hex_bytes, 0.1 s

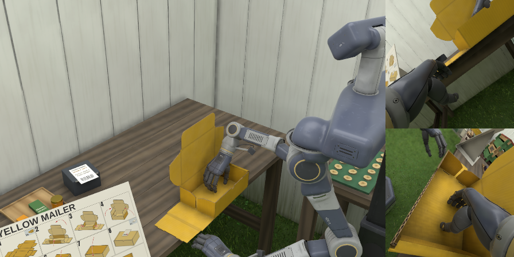R 115 1087 1420, -1 100 0, -67 0 -74, 56, tips 16 10 124, 22 80 125, 4 81 125, -13 82 122, -28 85 109. L 54 1140 1109, -41 76 50, 48 65 -59, 55, tips 15 -12 124, 21 -82 125, 4 -82 125, -13 -82 122, -28 -85 109. Base. Camera 1904, 0 50 87, 100 0 0

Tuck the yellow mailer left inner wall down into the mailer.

7FB80080C80080080070B7F48057F680080F7F78008008008008008008008008008008008008008008006EA800800800800800800800800800800800800800800800800800800
